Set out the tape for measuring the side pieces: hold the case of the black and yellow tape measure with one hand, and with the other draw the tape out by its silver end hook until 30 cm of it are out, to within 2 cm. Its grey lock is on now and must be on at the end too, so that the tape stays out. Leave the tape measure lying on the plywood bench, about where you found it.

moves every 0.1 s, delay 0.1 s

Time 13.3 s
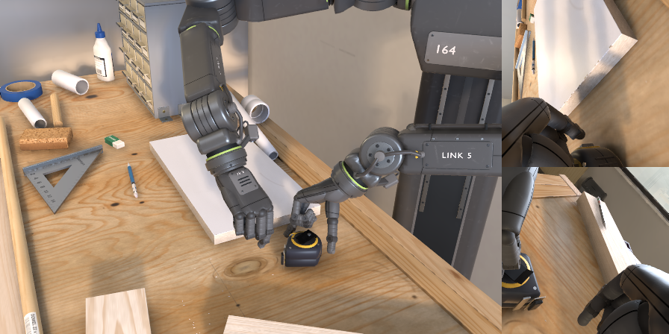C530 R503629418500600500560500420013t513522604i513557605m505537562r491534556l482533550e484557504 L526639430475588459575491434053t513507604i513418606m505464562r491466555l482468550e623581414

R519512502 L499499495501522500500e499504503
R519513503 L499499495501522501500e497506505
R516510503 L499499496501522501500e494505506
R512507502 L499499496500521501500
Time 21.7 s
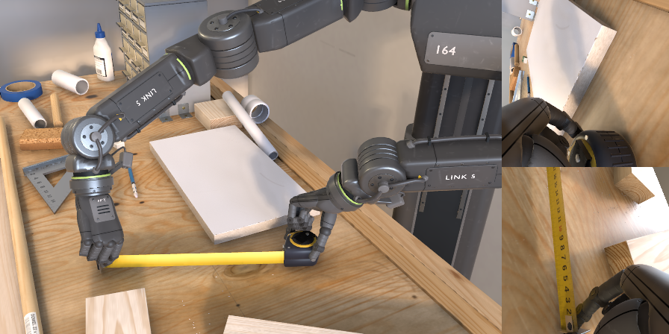C530 R439639417464593503560525424000t517531604i520546605m505538553r491536547l482535543e493567477 L522639426465588469555492417040t510495605i514423606m505462552r491464547l482465542e622583416

Lt505483500i499520500
hold
Rt498517493 Lt507483500
hold
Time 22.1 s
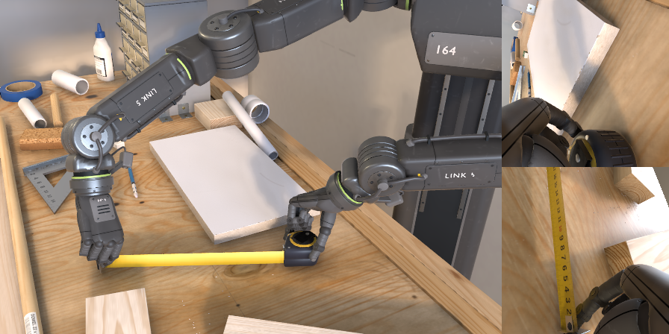C530 R439639417464593503560525424000t517531604i520546605m505538553r491536547l482535543e493567477 L522639426465588468557492418040t509495605i514423606m505462552r491464547l482465542e622583416

hold
Lt506484499i499518500
Lt503493500i500508500
Lt500501500i501500500
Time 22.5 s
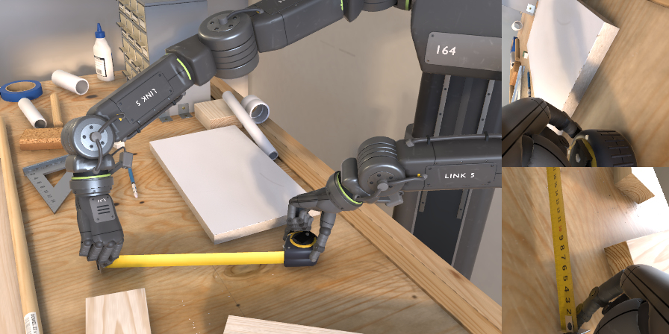C530 R439639417464593503560525424000t518531604i520546605m505538553r491536547l482535543e493567477 L522639426465588468556492418040t510496605i513423606m505462552r491464547l482465542e621583416

Li501499500
Lt500502500i500499500
Li500498500
Lt501503500i500497500
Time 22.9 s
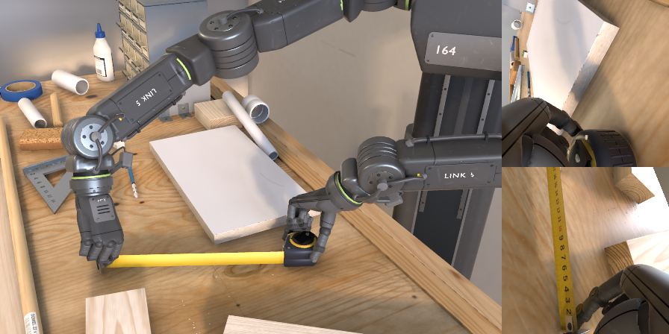C530 R439639417464593503560525424000t518531604i520545605m505538553r491536547l482535543e493567477 L522639426466588467557492418044t509498604i514421606m505462552r491464547l482465542e621583416

R503498502 Lt501504500i500497500
Li500499500m500500501
Lt501504500i499499500m500501505r500500501l500501501
Lt502503500m500502506r500502505l500502504
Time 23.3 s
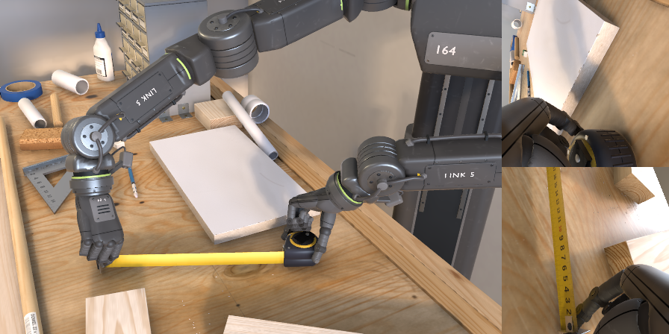C530 R439639417464593503560525424000t518531604i520545605m505538553r491536547l482535543e492567477 L522639426466588467557492418050t510502604i514418606m505463553r491464547l482465542e621583416

Li499499500m500501506r500501504l501503504
Rt498516493 Lt502501500m500500505r500501506l501501505
Rt499507498i497492497 L502498501t501501500
Rt500499500i500501500 Lm500499502r501501503
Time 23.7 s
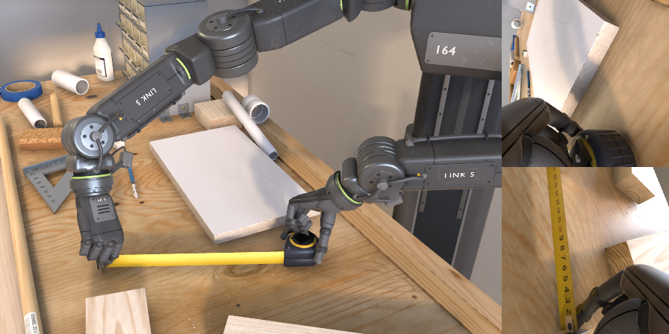C530 R439639417464593503560525424000t518531604i520545605m505538553r491536547l482535543e492567477 L522639426466588467557492418052t512505604i513416605m505464560r491465552l482468547e621583416

Ri501501500 Ll500500502
Rt501499500i502502500 Li500499500m500500501r500500501
Rt500498500i501502500
Rt499496500i500505500m500500501r500499501l500499501
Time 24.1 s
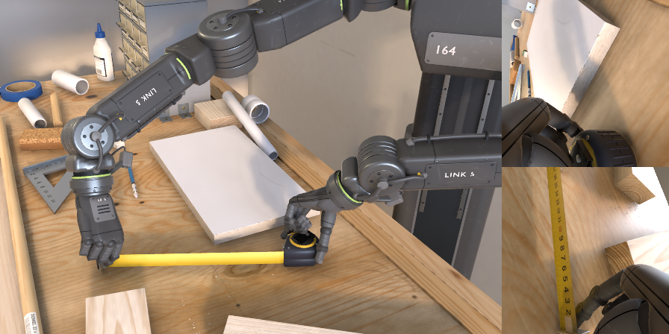C530 R439639418464593503560526424003t518528604i520548605m505538553r491536547l482535543e492567477 L522638426466588467557492418053t513506604i513416605m505464562r492466555l482467550e622583415

Rt496492500i497510500m500499504
Rt495494500i495509500m500500505r500499505l500499502
Ri495505500m500500505r500499504l501499505
Ri497502500m500500505
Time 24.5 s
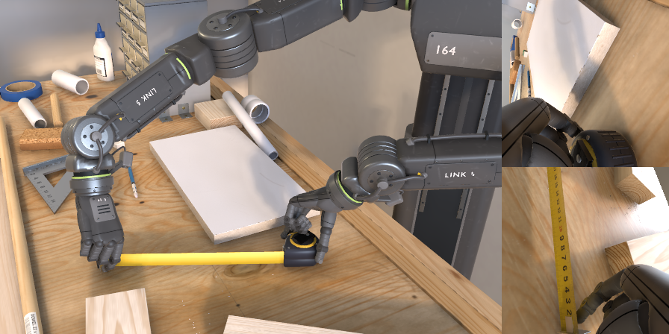C530 R439639417464593503560526424013t514522604i517557605m505538557r491534550l481534545e492567477 L522638426466588467557492418053t513506604i513416605m505464562r492466555l482467550e622583415

Ri497500500m500499504r501499503l500500503
Rm500499503
Rr500500502l500500501 L501494501
Rt499500500r500500502l501499501 L502486501
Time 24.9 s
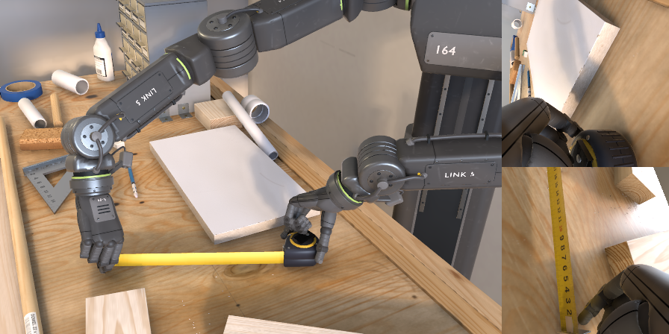C530 R439639417464593503560526424014t513521604i513558605m506537562r492533554l482534549e492567477 L522638426466588467557492418053t513506604i513416605m505464562r492466555l482467550e622583415

L504470501
R502497502 L507455502e505478484
R503494502 L515444505e512473479
R503490501 L525441509e518472477
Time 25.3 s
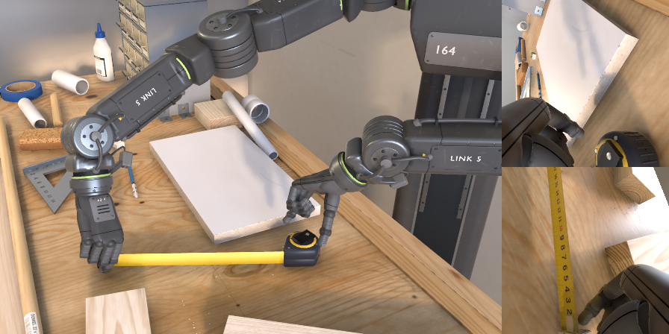C530 R439639418464593503560526424014t512521604i513558605m506537562r492533555l482533550e492567477 L524628427466588467557492418053t513506604i513416605m505464562r492466555l482467550e623579412

R503482501 L530450510
R503474501 L530465510
R508464506500499499500 L522481507
R515457512501498496500
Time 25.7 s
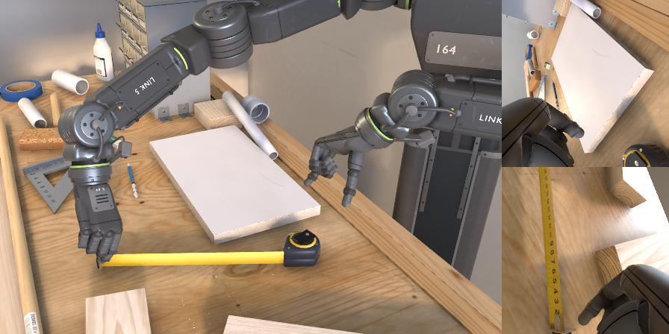C530 R440631418464593503560526424014t512521604i513558605m506537562r492533555l482533550e489562483 L533612430465588467557492418053t513506604i513416605m505464562r492466555l482467550e631571404

R527455521501498495500 L505497502
R539459530501497494500
R549467537501497493500
R554474541501496492500
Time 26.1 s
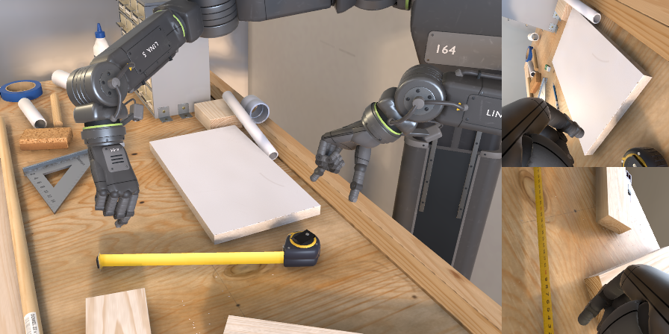C530 R448619424468595503563524426014t512521604i513558605m506537562r492533555l482533550e484555497 L534611430466588467557492418053t513506604i513416605m505464562r492466555l482467550e632571404

R555481542501497492500
R553485541502497492500
R545490534502497493500
R534493525502497494500
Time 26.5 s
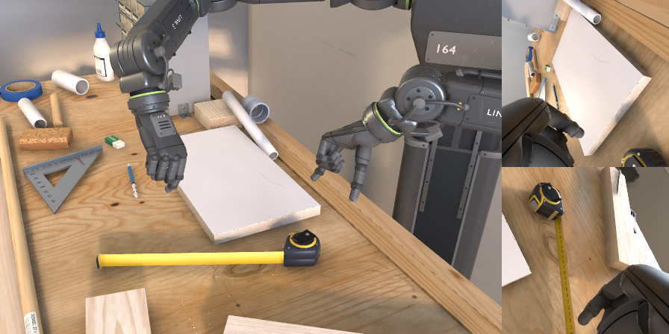C530 R467613438476597503567519429014t512521604i513558605m506537562r492533555l482533550e484549517 L534611430466588467557492418053t513506604i513416605m505464562r492466555l482467550e632571404

R521496515501498495500
hold
hold
hold
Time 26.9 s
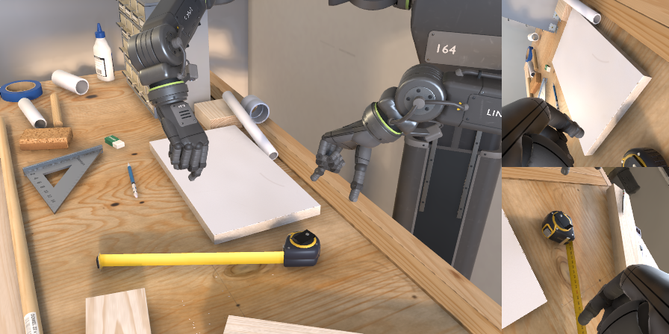C530 R474611443480598504570517430014t512521604i513558605m506537562r492533555l482533550e485547524 L534611430466588467557492418053t513506604i513416605m505464562r492466555l482467550e632571404

hold
hold
hold
hold
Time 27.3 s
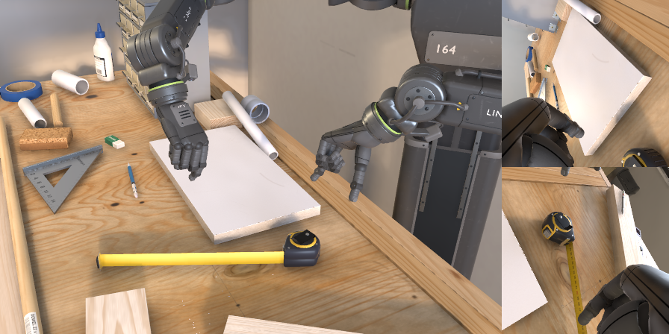C530 R474611443481598504570517430014t512521604i513558605m506537562r492533555l482533550e485547524 L534611430466588467557492418053t513506604i513416605m505464562r492466555l482467550e632571404

hold
hold
hold
hold
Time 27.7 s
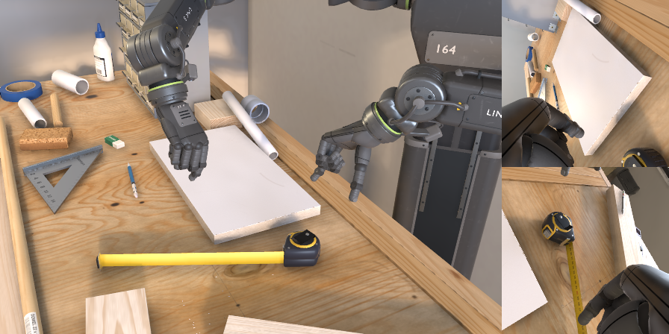C530 R473611443481598504570517430014t512521604i513558605m506537562r492533555l482533550e485547524 L534611430466588467557492418053t513506604i513416605m505464562r492466555l482467550e632571404

done
